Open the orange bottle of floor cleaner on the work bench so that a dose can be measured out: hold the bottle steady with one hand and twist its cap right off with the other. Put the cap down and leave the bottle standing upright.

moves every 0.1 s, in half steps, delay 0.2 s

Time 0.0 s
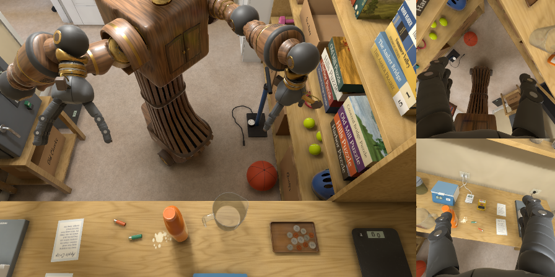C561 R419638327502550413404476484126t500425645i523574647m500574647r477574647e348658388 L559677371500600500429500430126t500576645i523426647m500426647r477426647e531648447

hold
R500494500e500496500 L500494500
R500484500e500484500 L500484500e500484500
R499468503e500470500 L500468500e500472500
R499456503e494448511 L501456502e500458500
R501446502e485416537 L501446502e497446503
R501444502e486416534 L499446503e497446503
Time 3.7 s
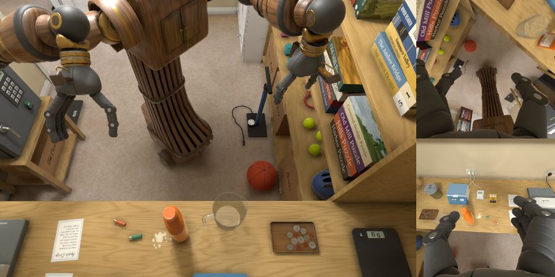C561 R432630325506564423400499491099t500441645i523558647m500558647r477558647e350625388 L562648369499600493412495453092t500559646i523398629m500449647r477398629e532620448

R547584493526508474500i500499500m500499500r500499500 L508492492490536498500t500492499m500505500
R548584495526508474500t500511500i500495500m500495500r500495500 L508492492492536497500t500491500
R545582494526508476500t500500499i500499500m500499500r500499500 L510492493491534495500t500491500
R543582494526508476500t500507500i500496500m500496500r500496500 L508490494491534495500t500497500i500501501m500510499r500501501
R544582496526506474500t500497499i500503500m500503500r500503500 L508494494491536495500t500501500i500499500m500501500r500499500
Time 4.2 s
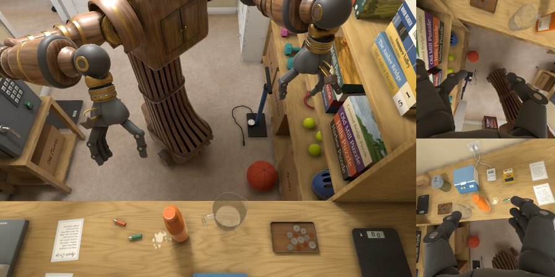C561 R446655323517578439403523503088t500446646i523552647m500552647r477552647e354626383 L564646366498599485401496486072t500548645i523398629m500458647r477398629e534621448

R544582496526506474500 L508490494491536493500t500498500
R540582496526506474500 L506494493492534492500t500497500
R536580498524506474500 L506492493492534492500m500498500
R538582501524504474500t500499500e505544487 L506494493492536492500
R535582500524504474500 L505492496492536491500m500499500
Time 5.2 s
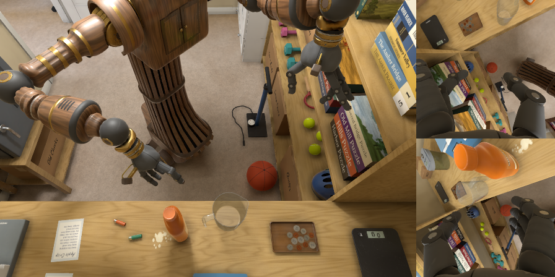C561 R467701324553581475426558534093t500443645i523554647m500554647r477554647e359646375 L568642363497596473415512551066t500543645i523398630m500459647r477398630e538626448

R512564512517508473500e498508501 L503494497493534490500
R509564516515510474500e493540509 L504496498493534490500
R508562518515512474500e488566518 L506496499494534487500
R507556521515512474500e490568522 L504496498494534487500
R504552520515514474500e488562527 L499496498494534487500
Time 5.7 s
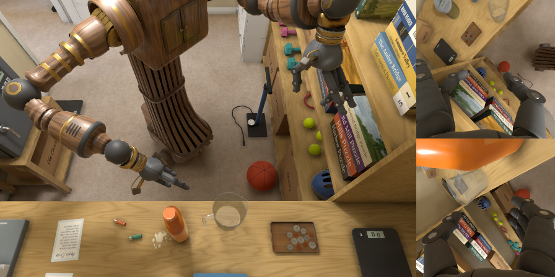C561 R471720328571569483446567550093t500443645i523554647m500554647r477554647e357657376 L569641362498595468438524575066t500543645i523398630m500459647r477398630e539629448

R502548521515516474500e488558529 L499496498494534487500
R500540520514516477500e488548529 L501496497494534487500
R498534520512518477500e487544532 L504496498494534487500
R497528519512520477500e488540533 L503498501494534487500
R495524518512520477500e487536532 L500498500494534487500
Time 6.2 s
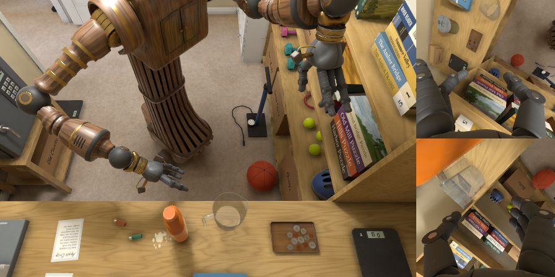C561 R472733333583553481471570566093t500443645i523554647m500554647r477554647e354673384 L570640361498593463469534589066t500543645i523398630m500459647r477398630e540632447

R492520512512522477500 L500498500494534487500
R493516509510522478500 L502498499494534487500
R492510508511524480500 L502500499496534486500
R492506506512524482500 L500498500496534486500
R490502502512526482500 L500498500494532487500
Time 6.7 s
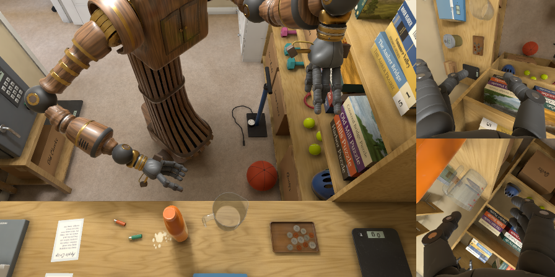C561 R471738336587537468500565576093t500443645i523554647m500554647r477554647e351684393 L570640360497591460504540591066t500543645i523398630m500459647r477398630e541635447

R487500501511528480500 L500498500494532487500
R486496497512528482500 L500498500494534487500
R487496495513528484500 L500500500494534485500
R486494493513530484500 L501500502494534485500
R484492489513530484500 L501500502494534487500
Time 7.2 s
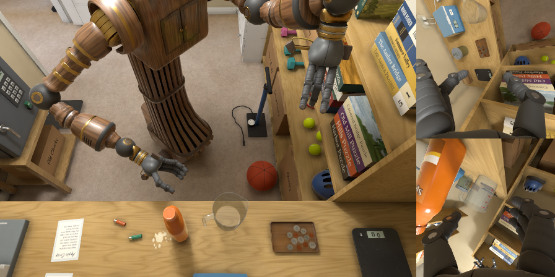C561 R467738336582527450531553579093t500443645i523554647m500554647r477554647e349689400 L570639360495590456538542582066t500543645i523398630m500459647r477398630e541637447

R484490489513530484500 L500498500494534487500
R484492487513530484500 L500500500494534487500
R486490487513530486500 L500500500494534485500
R485490485514530487500 L502500499494532485500
R485490485516528487500 L502500499493532488500
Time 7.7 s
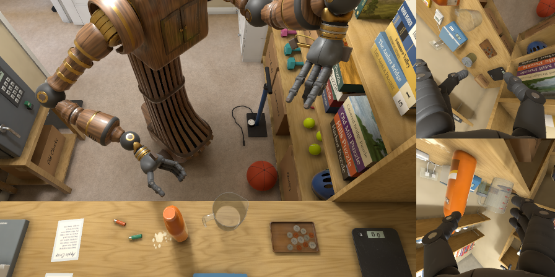C561 R463736332569523431560536572093t500443645i523554647m500554647r477554647e349695407 L570640360492588453567539563066t500543645i523398630m500459647r477398630e543640448

R485490485516530487500 L500498500493534488500
R486490487517530488500 L500498500492534486500
R486488488517528488500 L500498500492534486500
R486488488519528488500 L502500499493530488500
R491488489519528489500 L502498499494526492500
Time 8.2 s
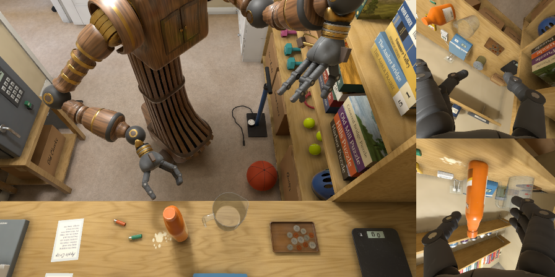C561 R458734327550528418581517556093t500443645i523554647m500554647r477554647e352700409 L570639359488586450588532535066t500543645i523398630m500459647r477398630e544641448

R494490492518524492500 L500498500495518493500
R496490495517520493500 L503498501496510495500
R497492497513514494500 L501500502499506498500
R499496498507510497500 L498498501500502500500
R500498500504504498500 L498498501
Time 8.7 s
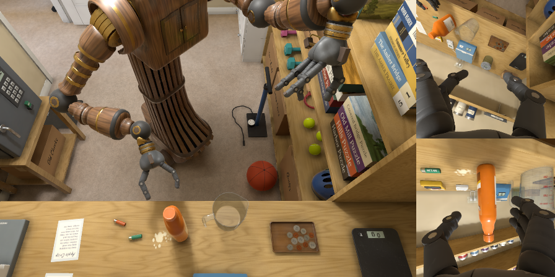C561 R456732325534539414592502538093t500443645i523554647m500554647r477554647e356705408 L571639359485585449595527516066t500543645i523398630m500459647r477398630e545641449

hold
hold
R503502492t500504500i500498500m500498500r500498500 L500498500495530483500
R510506483500502500500t500506500i500496500m500496500r500496500 L500498500489558464500
R521512469t500505500 L500500500486568458500
